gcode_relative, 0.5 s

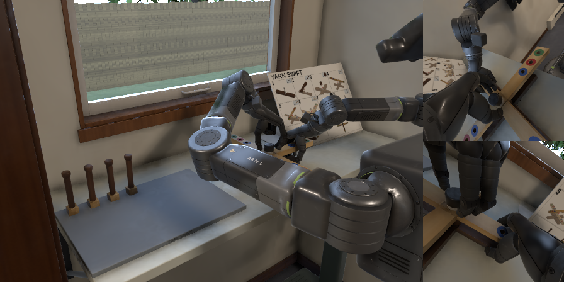R 539 -118 899, -2 18 -98, 99 10 0, 30, tips 16 23 124, 21 68 125, 4 68 125, -12 67 122, -27 65 109. L 530 -13 976, 0 1 -100, 27 96 0, 44, tips 15 -17 124, 24 -76 125, 6 -76 125, -10 -41 65, -22 -39 59. Base. Camera -246 672 1406, 79 -48 -37, -52 -85 -1

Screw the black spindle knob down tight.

T1 G91 G1 X-0.2 Y0.4 Z0.2 A0.0 B0.0 C0.0 S15.2
T2 G91 G1 X-0.5 Y0.7 Z0.0 A0.1 B0.0 C51.6 S44.0
T2 M100 (ring) -0.1 1.0 0.8
